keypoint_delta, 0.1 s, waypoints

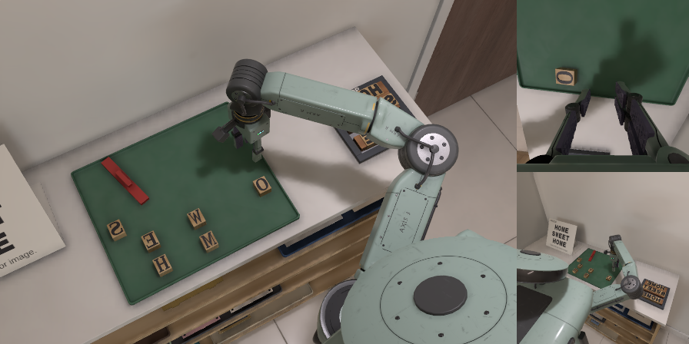R -27 1151 650, 0 100 -1, -59 0 81, 41. Base. Camera 1226, -1 89 45, 100 1 0

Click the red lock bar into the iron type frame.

R464501494497500499501499502 B499500500
